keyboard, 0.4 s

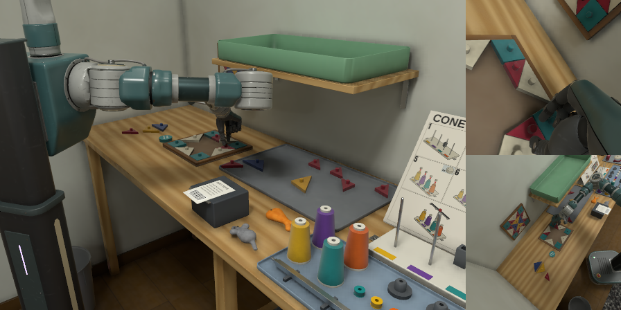R -40 512 1368, 1 100 1, 38 -1 93, 12, tips 15 28 124, 15 66 125, 6 43 73, -10 40 63, -22 40 58. Base. Camera 558, -1 39 92, 100 3 0

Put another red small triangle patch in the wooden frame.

> d9 r16 s53 q22 x1 ring 0 0 3
